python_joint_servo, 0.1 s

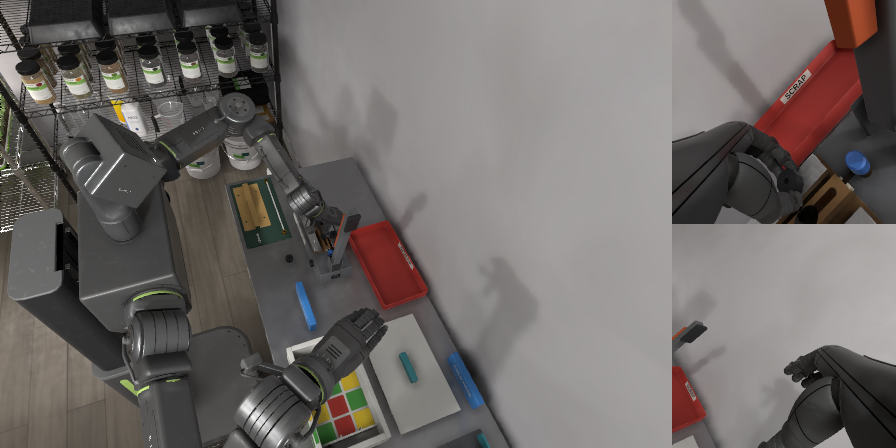R joints 152 96 -96 113 112 -75 0, 380 -370 1343, 44 23 -87, 76 41 50, 81, tips 13 -10 103, 18 89 104, 3 90 105, -11 90 102, -24 88 86. L joints 96 33 -117 105 48 -55 85, 550 90 934, -1 0 -100, -99 13 1, 16, tips 11 -25 104, 20 -54 106, 6 -54 105, -9 -35 47, -18 -35 43. Torso joints 757. Base. Camera 232 -575 1978, 26 54 -80, 93 -35 7
right.servo_j([2.647, 1.683, -1.674, 1.980, 1.956, -1.314, 0.006])
right.gripper.move(0.081)
right.move_thumb(0.013, -0.010, 0.103)
right.move_index(0.018, 0.089, 0.104)
right.move_middle(0.003, 0.090, 0.105)
right.move_ring(-0.011, 0.090, 0.102)
right.move_little(-0.024, 0.088, 0.086)
left.servo_j([1.681, 0.578, -2.048, 1.837, 0.843, -0.961, 1.479])
left.gripper.move(0.016)
left.move_thumb(0.011, -0.025, 0.104)
left.move_index(0.020, -0.054, 0.106)
left.move_middle(0.006, -0.054, 0.105)
left.move_ring(-0.009, -0.035, 0.047)
left.move_little(-0.018, -0.035, 0.043)
torso.move(0.757)
base.move(0.000, 0.000, 0.000)

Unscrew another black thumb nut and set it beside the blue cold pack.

right.servo_j([2.648, 1.683, -1.674, 1.981, 1.955, -1.314, 0.007])
left.servo_j([1.654, 0.541, -2.010, 1.838, 0.825, -1.128, 1.666])
left.gripper.move(0.015)
left.move_thumb(0.009, -0.024, 0.104)
left.move_index(0.020, -0.055, 0.106)
left.move_middle(0.006, -0.055, 0.105)
left.move_ring(-0.008, -0.035, 0.047)
